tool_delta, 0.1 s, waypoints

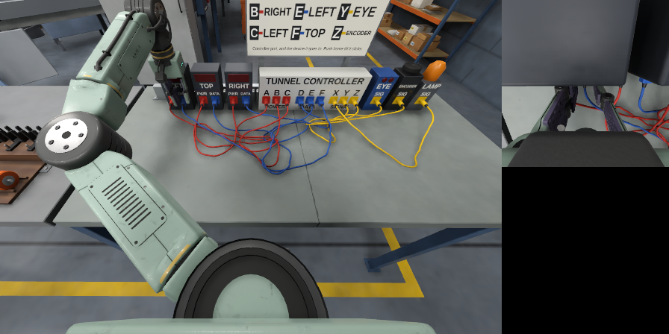R -248 356 595, 1 99 14, 100 -1 -1, 27. Base. Head 0 52. Camera 428, 0 78 62, 100 0 0

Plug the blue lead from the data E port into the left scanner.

R499568433501501500500 B500500500 E503498
